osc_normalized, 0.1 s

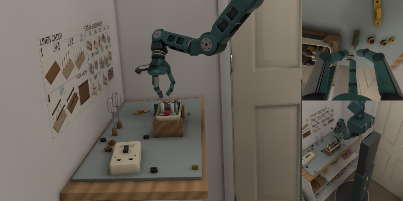R 489 -228 118, -8 -8 -99, -31 -95 9, 25, tips 0 -21 152, 18 10 152, -18 10 152. Base. Camera 309 1444 527, 13 -96 -25, -99 -12 -8

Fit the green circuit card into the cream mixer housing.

[0.007, -0.034, -0.060, 0.002, 0.041, 0.157, 0.66, 0.000, 0.000, 0.000, 0.000, 0.000, 0.000, 0.000, 0.000, 0.000, 0.000, 0.000, 0.000]
